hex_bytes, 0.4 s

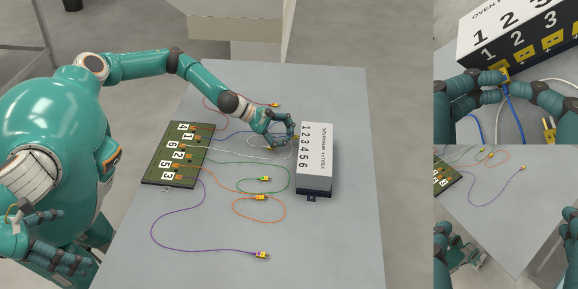R -317 655 536, 64 64 42, 53 3 -85, 126, tips 0 -75 146, 12 74 147, -12 74 147. L 197 882 1114, 85 49 -18, -43 45 -78, 6, tips 0 12 129, 12 -11 130, -12 -11 130. Base. Camera 923, -3 63 78, 100 5 0

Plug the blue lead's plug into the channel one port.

8008008008008008000008008008008008008008008008008197EB836800800800F8F8007F57F28008127FB8008117FE800800800
